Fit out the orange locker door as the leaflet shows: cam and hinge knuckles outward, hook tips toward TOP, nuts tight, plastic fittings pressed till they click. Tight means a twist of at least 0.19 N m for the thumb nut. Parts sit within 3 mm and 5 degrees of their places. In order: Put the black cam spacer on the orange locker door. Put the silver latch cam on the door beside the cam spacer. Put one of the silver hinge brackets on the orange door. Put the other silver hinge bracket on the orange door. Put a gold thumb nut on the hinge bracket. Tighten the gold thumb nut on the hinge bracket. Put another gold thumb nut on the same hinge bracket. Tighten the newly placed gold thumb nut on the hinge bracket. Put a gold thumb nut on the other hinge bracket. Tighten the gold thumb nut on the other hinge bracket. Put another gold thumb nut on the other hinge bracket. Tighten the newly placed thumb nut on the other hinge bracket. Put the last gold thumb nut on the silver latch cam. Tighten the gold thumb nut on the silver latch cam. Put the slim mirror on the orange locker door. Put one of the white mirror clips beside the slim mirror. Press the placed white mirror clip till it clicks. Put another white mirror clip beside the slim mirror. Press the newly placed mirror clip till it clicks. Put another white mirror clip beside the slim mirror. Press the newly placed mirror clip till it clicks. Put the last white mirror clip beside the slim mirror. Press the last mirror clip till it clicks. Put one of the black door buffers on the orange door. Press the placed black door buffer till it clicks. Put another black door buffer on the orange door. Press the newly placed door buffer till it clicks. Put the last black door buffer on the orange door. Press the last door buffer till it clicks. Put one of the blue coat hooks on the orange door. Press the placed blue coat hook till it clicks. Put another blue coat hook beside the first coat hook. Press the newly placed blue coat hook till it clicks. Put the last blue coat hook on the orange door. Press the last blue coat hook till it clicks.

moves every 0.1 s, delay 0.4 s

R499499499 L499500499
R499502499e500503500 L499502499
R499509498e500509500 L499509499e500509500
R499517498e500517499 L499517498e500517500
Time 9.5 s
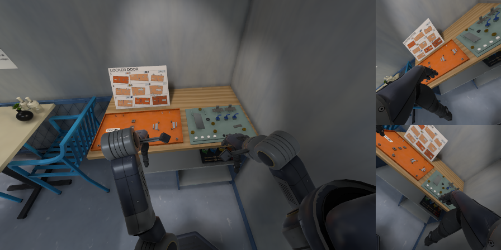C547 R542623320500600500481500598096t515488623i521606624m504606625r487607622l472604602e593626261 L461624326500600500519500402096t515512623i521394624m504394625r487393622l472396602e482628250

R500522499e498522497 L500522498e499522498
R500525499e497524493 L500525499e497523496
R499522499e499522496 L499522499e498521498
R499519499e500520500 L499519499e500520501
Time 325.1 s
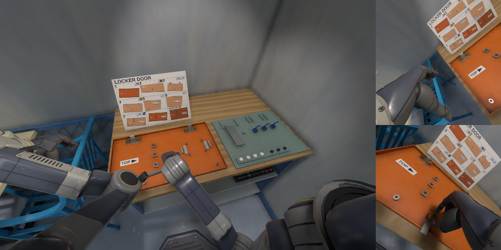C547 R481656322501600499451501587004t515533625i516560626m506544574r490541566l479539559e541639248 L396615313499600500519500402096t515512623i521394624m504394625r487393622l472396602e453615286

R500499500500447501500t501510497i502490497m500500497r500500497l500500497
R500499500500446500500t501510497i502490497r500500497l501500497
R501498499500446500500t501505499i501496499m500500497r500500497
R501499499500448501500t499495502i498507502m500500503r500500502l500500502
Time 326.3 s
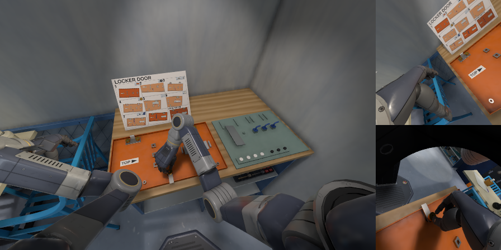C547 R481655322500600500435500424000t515535624i516558625m506544574r490540566l479539559e529629281 L396615313499600500519500402096t515512623i521394624m504394625r487393622l472396602e453615285

R502504498499476500500e507477527
R502511498499490500500e506489514
R501510498500513500500e513506498
R501506499501539500500e523522480
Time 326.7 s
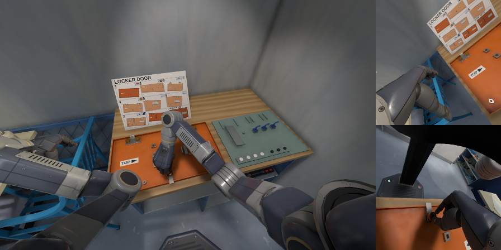C547 R481655322500600500472500404000t515535625i516558626m506544574r490540566l479539560e537622295 L396615313499600500519500402096t515512623i521394624m504394625r487393622l472396602e453615285

R501506499500555500500
R501506500500559500500
R501506500500560500500t501501499
R501506500500560499500
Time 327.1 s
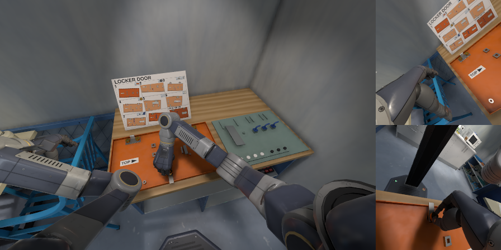C547 R481657322500600500461500408000t514535625i516557625m506544574r490540566l479539560e544620300 L396615313499600500519500402096t515512623i521394624m504394625r487393622l472396602e453615286

R502506500499560499500i500501500
R502506500500560499500
R503505499500558499500i500502501
R503505499500554500500t501504499i500497499r500500499l500500499
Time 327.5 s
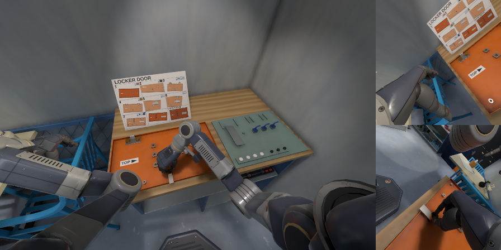C547 R481658322499600500407500462001t514535624i516557625m506544574r490540566l479539560e551631285 L396615314499600500519500402096t515512623i521394624m504394625r487393622l472396602e453615286

R502505499500552500500t501509497i501491497m500500497r500500497l500500497
R503505499499551499500t502513496i502487495l501500497
R503505498499551499500m500500497r500500497
R503505498499552499500m500500497r500500497l501501498
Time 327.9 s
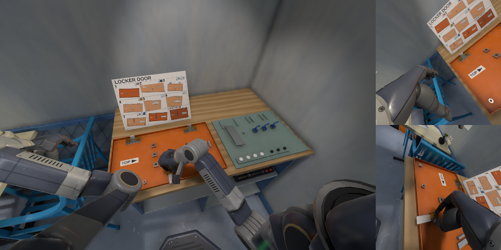C547 R481658322499600500416499555000t515536624i516557625m506544574r490540566l479539560e553639259 L396615314499600500519500402096t515512623i521394624m504394625r487393622l472396602e453615286

R503505498500553499500m500500497l501500498
R503505498500556499500m500500497r500500497l500500498
R502505498500549500500t501512496i502488496m500500497r500500497l500500498
R502504497500527500500
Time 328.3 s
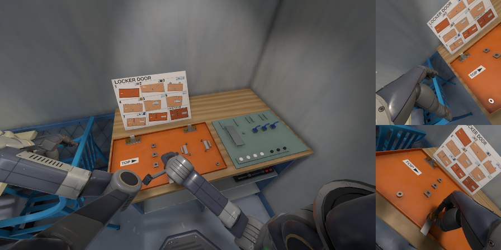C547 R481658322500600500478500597000t515536624i516557625m506544571r490540562l479540556e550639261 L396615314499600500519500402096t515512623i521394624m504394625r487393622l472396602e453615286

Rt502511496i502489496m500500497r500501497l500501498
Rt502510497i502490496m500500497l500501498
Rt502509497m500500497
Rm500501498r499501499l500501499
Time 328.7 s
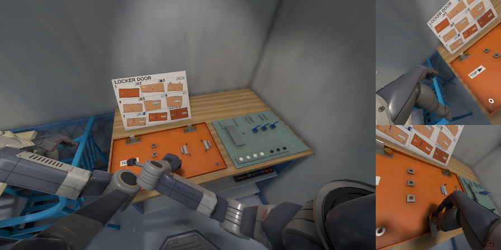C547 R481658322500600501540499592000t514536624i516557625m506544567r491540559l479540554e540635272 L396615314499600500519500402096t515512623i521394624m504394625r487393622l472396602e453615286

R501500498t501511496i501488496l500501499
R501495498499500500500t502512496i502487496r499501499
R501493499499484500500r500502499
R501495499500462500500t500496502i500502501m500499502r500501502l500499502
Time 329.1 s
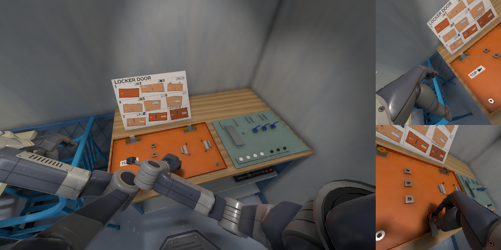C547 R481658322500600501540499591000t515537624i517558625m506544564r491541557l479541552e539635272 L396615313499600500519500402096t515512623i521394624m504394625r487393622l472396602e453615286

R502499499500450501500m500499508r500498507l501498506
R502499499500452501500m500499507r500498507
R501498500501473501500i499502500
Rt500499500m500500502r500500502l500500502
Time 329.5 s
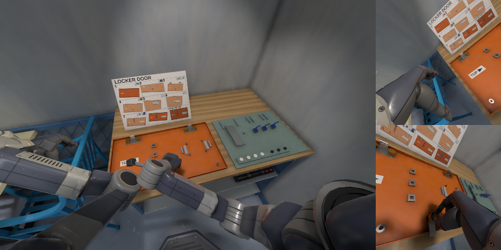C547 R481656322501600499523500597000t516542622i518552624m506545563r490543556l478542551e541635271 L396615313500600500519500402096t515512623i521394624m504394625r487393622l472396602e453615285

Rm500500502r500500502l500500502
R501500499m500500502r500500502
Rm500500502r500500502
R501499499500490500500m500500502l500499501
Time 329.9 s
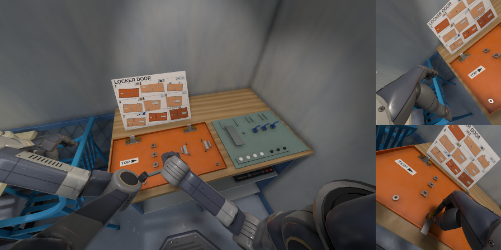C547 R481656322500600500470500595000t515536625i516558625m506544570r490541563l479540557e550639261 L396615313499600500519500402096t515512623i521394624m504394625r487393622l472396602e453615286

R500500499500470500500
R501501499500456500500
R501500499500451500500
R501500500500449501500
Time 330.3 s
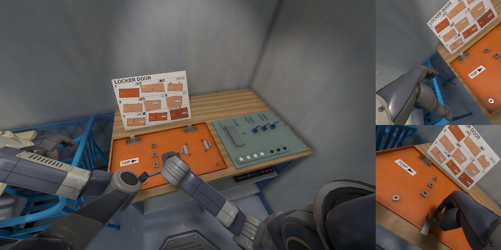C547 R481656322500600500464500593000t515535625i516558625m507544573r490541566l478539559e551639260 L396615313499600500519500402096t515512623i521394624m504394625r487393622l472396602e453615286

R500500500500446501500
R500499499500444500500
R501499499500443500500
R501500499500443501500
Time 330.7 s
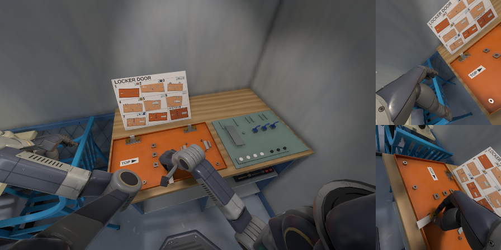C547 R481656322501600499416501555001t515535625i516558625m507544574r490540566l478539560e552639259 L396615313499600500519500402096t515512623i521394624m504394625r487393622l472396602e453615286

R500500499500443500500
R500499498500443500500
R501499498500443500500
R501500499500446500500e477465539
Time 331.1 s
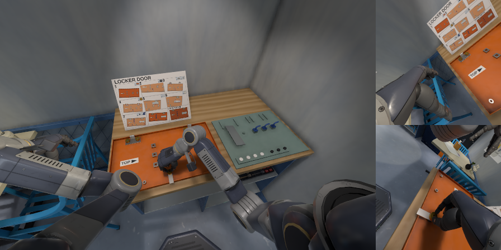C547 R481656322500600500404500473001t515535625i516558625m507544574r490540566l478539560e552635276 L396615313499600500519500402096t515512623i521394624m504394625r487393622l472396602e453615285

R500504499499465500500
R501508499500490500500e499492509
R502507498500520500500e516511492
R502506499500546500500e526527473
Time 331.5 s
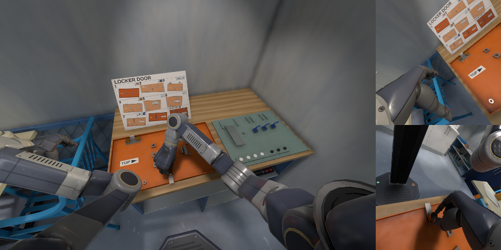C547 R481656321500600500458500409001t515535625i516558625m507544574r490540566l478539560e545623296 L396615313499600500519500402096t515512623i521394624m504394625r487393622l472396602e453615285

R502506499500557500500
R502505499500560500500
R501505500500560499500
R501505500500560499500t503500500
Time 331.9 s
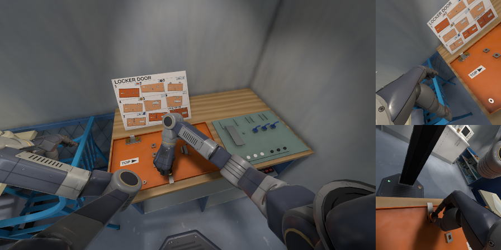C547 R481658321500600500447500415001t514535624i516557625m507544574r490540566l478539560e548622298 L396615313499600500519500402096t515512623i521394624m504394625r487393622l472396602e453615286

R502505499500560500500i499501501
R503505499500560500500t503501500i499502501
R503505499499558500500t503500500
R502505500499554500500t503500500
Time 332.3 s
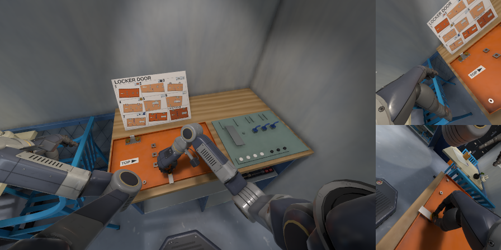C547 R481658322500600500403500476000t513535624i516557625m507544574r490540566l478539560e554632282 L396615313499600500519500402096t515512623i521394624m504394625r487393622l472396602e453615286

R502505499500552499500
R503505499500551499500
R503505499500551500500
R503506499500553500500t500499501
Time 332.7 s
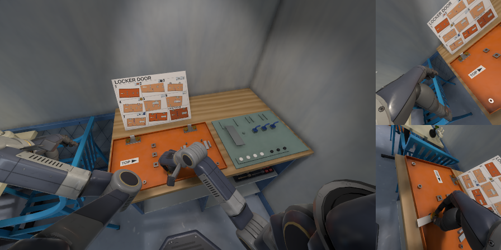C547 R481658322500600500425500566000t516536624i516558625m507544574r490540566l478539560e554639259 L396615314499600500519500402096t515512623i521394624m504394625r487393622l472396602e453615286

R503505498500550500500t499499501
R503505498499532500500
R503505498499513500500t498499500
hold
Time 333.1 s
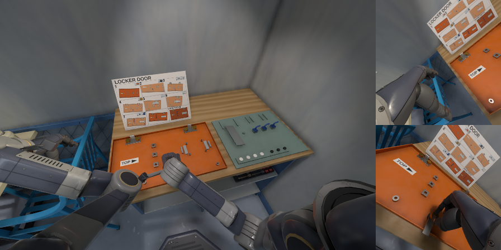C547 R481658322500600501492499600000t517536624i516558625m507544574r490540566l478539560e549638265 L396615314499600500519500402096t515512623i521394624m504394625r487393622l472396602e453615286

Rt498498500
hold
R503503499499490499500
R503498499499468499500
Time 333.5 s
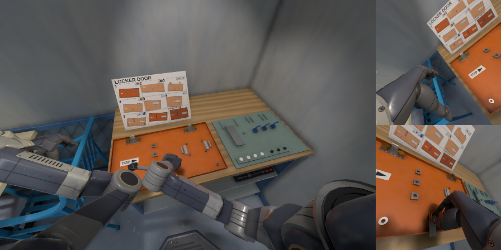C547 R481658322500600501520499598000t516537624i516558626m507544574r490540566l478539560e545636270 L396615314500600500519500402096t515512623i521394624m504394625r487393622l472396602e453615286

R502495499499452500500t498498500
R501495499500448501500t499499500
R501497500501449502500t500501500i500499500
R501498500500449502500t501501500
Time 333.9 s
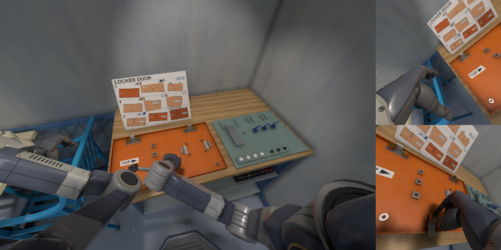C547 R481658322501600500507500600000t515536624i516558626m507544574r490540566l478539560e546637269 L396615313500600500519500402096t515512623i521394624m504394625r487393622l472396602e453615286

R501498501500449501500
R501498501501447501500
R501499500500444501500
R501499500500443501500
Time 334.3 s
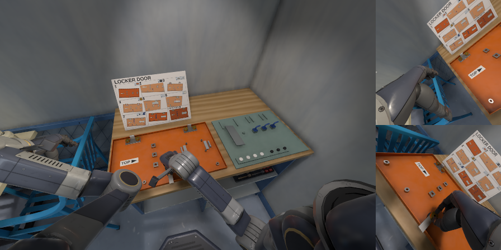C547 R481657321501600499434501575002t514535624i516559626m507544574r490540566l478539560e553639259 L396615313499600500519500402096t515512623i521394624m504394625r487393622l472396602e453615286

R501498500500442501500
R501499499500442501500
R501499499500442500500
R500499499500442500500
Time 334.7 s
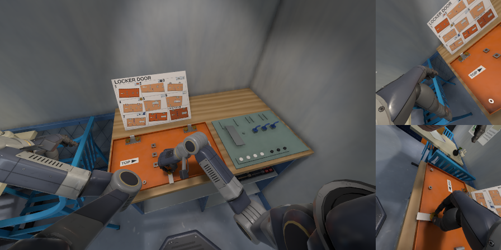C547 R481657321501600500400501502001t515535624i516558626m507544574r490541566l478539560e554637270 L396615313499600500519500402096t515512623i521394624m504394625r487393622l472396602e453615285

R500499499499443500500
R501502499499460500500
R501508499500484501500
R502508498501514501500
